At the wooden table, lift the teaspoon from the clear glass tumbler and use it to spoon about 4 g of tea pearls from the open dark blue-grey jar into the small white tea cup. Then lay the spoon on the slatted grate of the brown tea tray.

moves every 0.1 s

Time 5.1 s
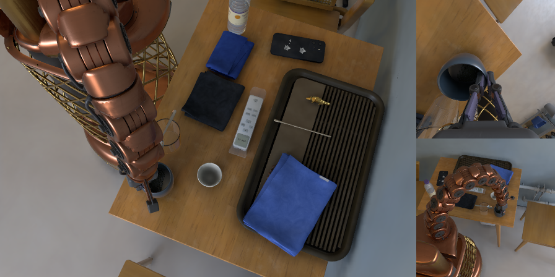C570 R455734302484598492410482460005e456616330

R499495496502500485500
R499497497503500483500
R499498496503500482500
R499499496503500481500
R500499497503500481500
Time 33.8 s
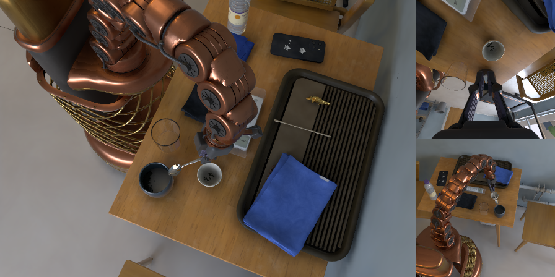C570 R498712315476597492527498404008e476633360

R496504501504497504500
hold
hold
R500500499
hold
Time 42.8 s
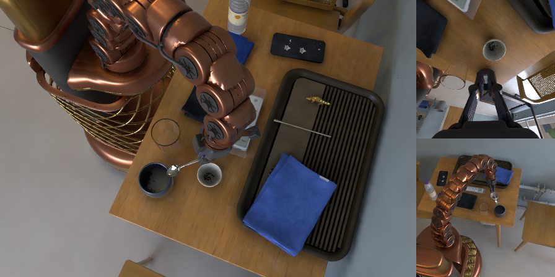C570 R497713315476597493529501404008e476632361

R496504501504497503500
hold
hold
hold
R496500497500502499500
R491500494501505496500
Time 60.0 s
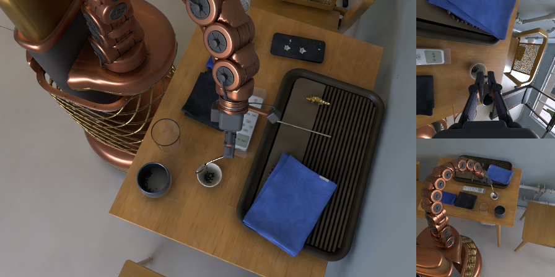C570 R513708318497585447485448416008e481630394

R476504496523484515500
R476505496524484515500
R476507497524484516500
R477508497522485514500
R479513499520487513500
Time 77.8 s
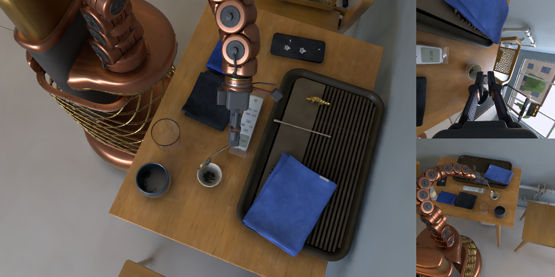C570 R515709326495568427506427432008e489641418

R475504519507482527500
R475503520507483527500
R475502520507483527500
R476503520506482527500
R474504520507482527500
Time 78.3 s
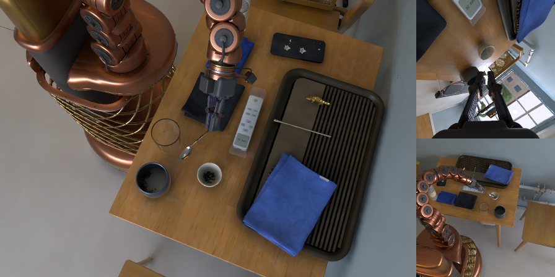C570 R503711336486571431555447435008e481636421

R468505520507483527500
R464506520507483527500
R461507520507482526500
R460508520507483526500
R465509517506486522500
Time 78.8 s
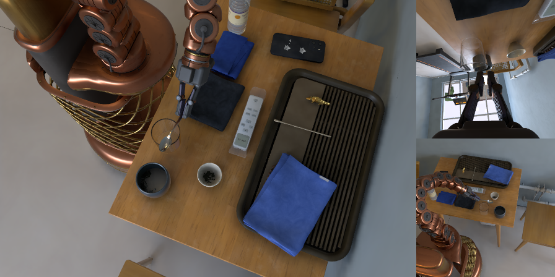C570 R482715347475569432591494460008e469634426

R472511512504490517500
R484515506502495510500
R493520501
R499517499
R500510500
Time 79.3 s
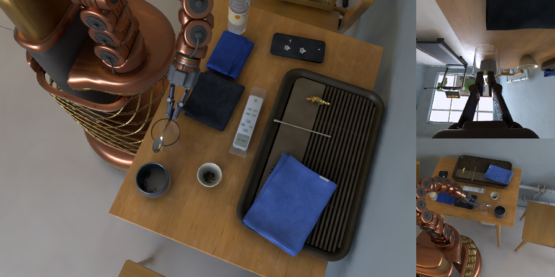C570 R476723349471567431594506466008e470638427

R500505500
R500503500
hold
hold
hold
R500500500500500500515
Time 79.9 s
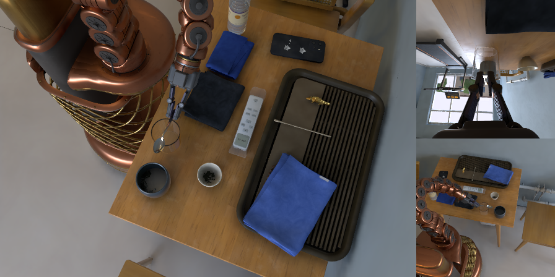C570 R476724349471567432594506466008e471639427

hold
hold
hold
hold
hold
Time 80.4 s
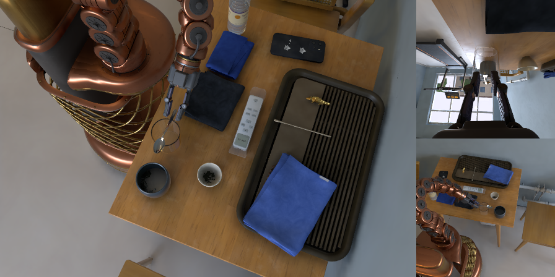C570 R476724349471567431594506466023e471639427

R500496500
R500489501
R500480502500501500503
R501472501500502499500
R499474498499506497500
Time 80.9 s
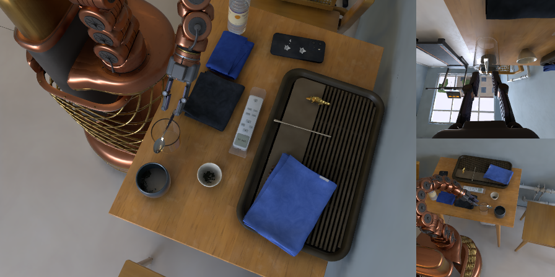C570 R476716350471567432593505465026e465634427

R497485492498512494500
R495494488498516493500
R494496487498517492500
R494496488498517491500
R494497488497517492500
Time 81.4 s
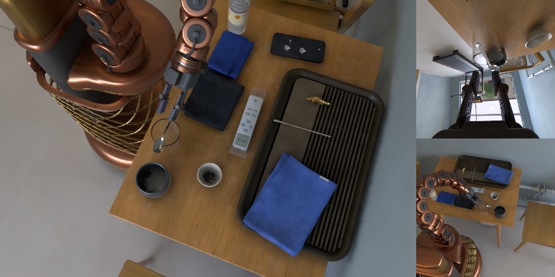C570 R473711344462571441578490438026e468631420

R494497487497516492500
R494497487498516492500
R493496488498517492500
R494497488497517492500
R495496487497516491500
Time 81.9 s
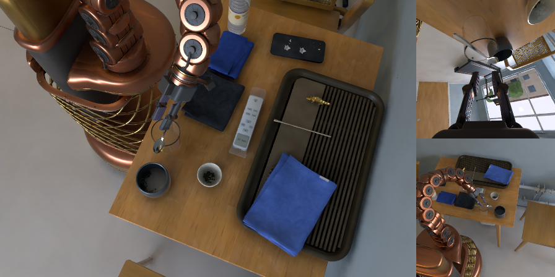C570 R470709337456575451553477418026e471629411

R495497487498516491500
R494497488498517492500
R494497488498517492500
R495497488497516492503
R495497487497516492500
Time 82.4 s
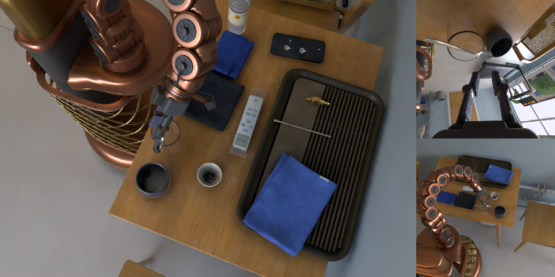C570 R467707331455581462521468408028e471627401

R495498488498516492500
R494499487498516492500
R494502487498516492500
R493507486498517491500
R493510485498517491500
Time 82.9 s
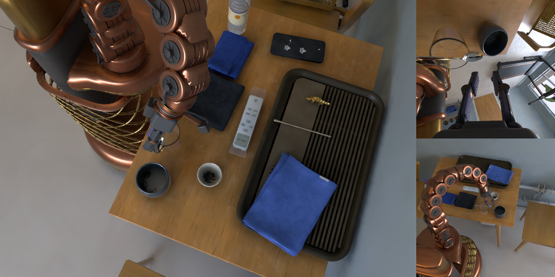C570 R464708323458587474486465407029e469626389

R494511485497516492500
R495511485497516492500
R494511485498516492500
R493511485498516491500
R493510485498517491500
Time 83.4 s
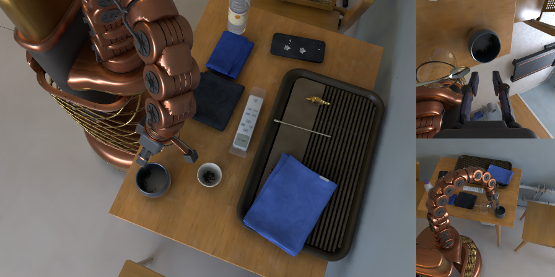C570 R461714315465592482453466418029e466628376

R493510485498517492500
R494511485498516492500
R494511485497516491500e490504483
R494511485497516491500
R494510485497516492500
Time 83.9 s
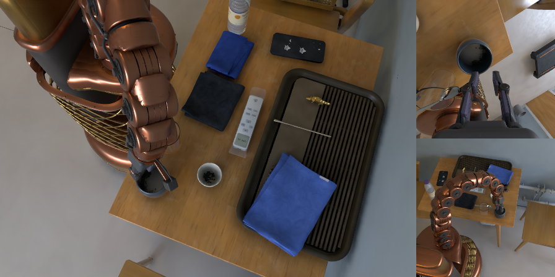C570 R458720307475596489426474438029e460630365

R495509486498515493500
R496506489498511494500
R498504493498507496500
R499503497499504498500
R500502498500502499500
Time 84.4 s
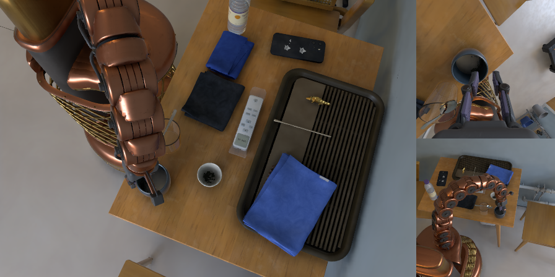C570 R456723303481598490415479452029e456632359

R500501499500501499500
hold
hold
hold
R498507499
R496515499
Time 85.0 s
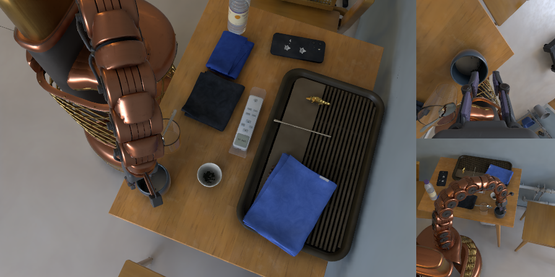C570 R456725302482598490415479452029e455632358

R494520498
R495521497
R496519498
R497514500
R498507500
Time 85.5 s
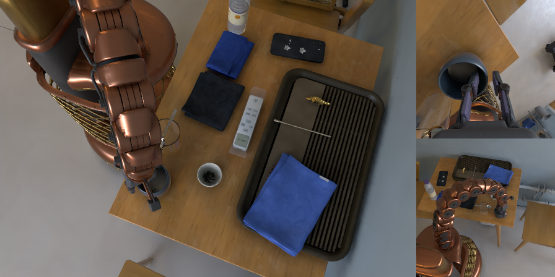C570 R454734301482598490415479452029e455637354

hold
hold
R500499500500500500471
hold
hold
hold
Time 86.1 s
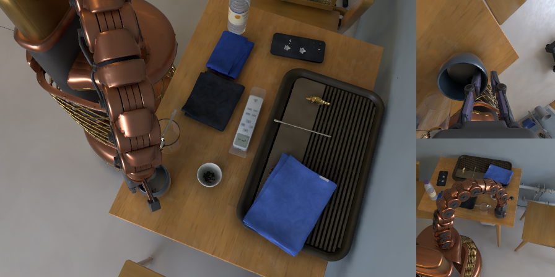C570 R453735301482598490415479452016e455637354

hold
hold
hold
hold
hold
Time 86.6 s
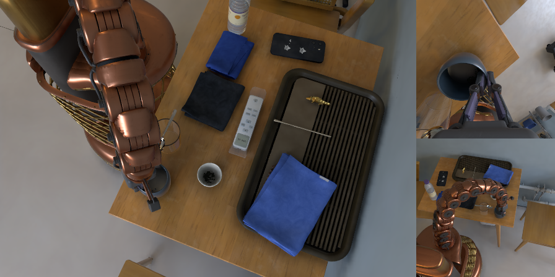C570 R453735301482598490414480452005e455637354

hold
R499496497500499498500
R498492495501499494500
R498492495502500489500
R499495496504500486500
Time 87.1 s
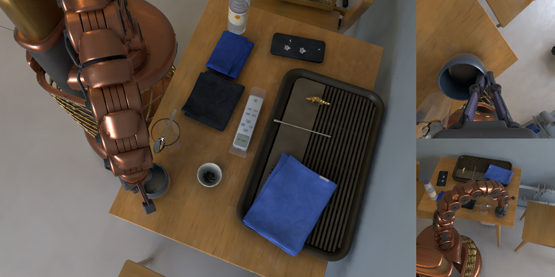C570 R453732300491599492413488452005e448635352

R499497497504500483500
R499498497504500482500
R499499497504500482500
R499500496505500482500
R499500497505501482500
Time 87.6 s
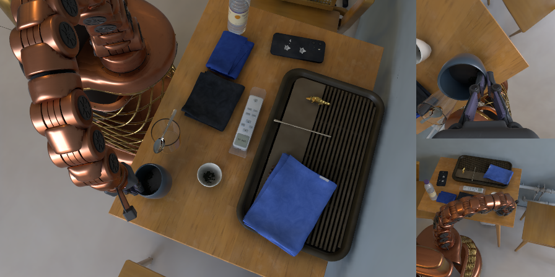C570 R452732298522597501415520452005e424638346

R500501497504501482500
R501502499504500482500
R501502500504500482500
R501502500505500483500
R501502498505500483500
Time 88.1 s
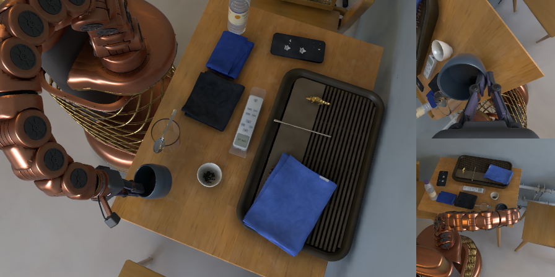C570 R453732297553585508426550455005e404649341

R501503498504500482500
R502502500504500482500
R502502500504500482500
R501502500505500482500
R502503501505500482500e485528492
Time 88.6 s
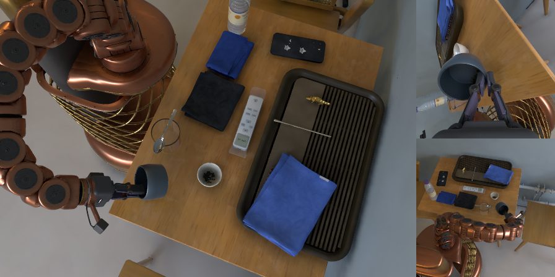C570 R453734297577562514447575460005e392666338

R503503501505500483500
R502501500504500483500e490526490
R502501500504500483500e491525489
R501500501504500483500e491524489
R501500500503501485500
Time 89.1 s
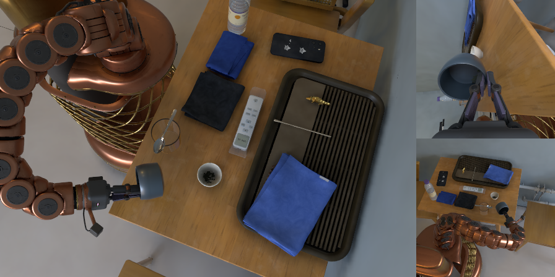C570 R454735297593533518474591467005e386680332

R501500500503500490500e496514492
R501499500502500494500
R500500500501500497500
hold
R501500500500500502500
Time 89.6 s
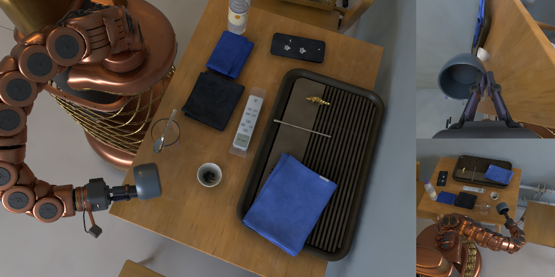C570 R455735297596522519484594470005e385684330

R503500500499500506500
R504500500497500511500
R504499500496500515500
R503497500496500517500
R502497501496500518500
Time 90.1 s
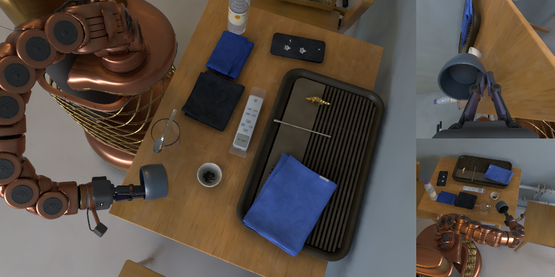C570 R457735297588544517464586465005e389672332

R499498500495500518500
R498497500495500518500
R498497500496500518500
R498497501496500517500
R498496500496500517500
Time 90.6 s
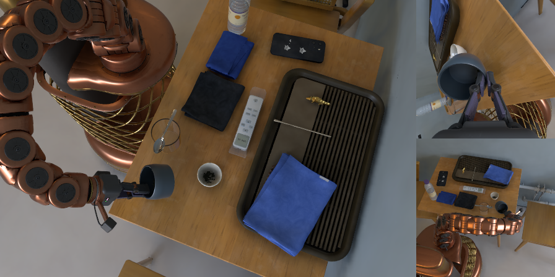C570 R456734297569572512438566458005e400655337

R498495500496500518500
R499496501496500518500e538472509
R499497501496500518500
R499497502496499518500
R500496502496499518500
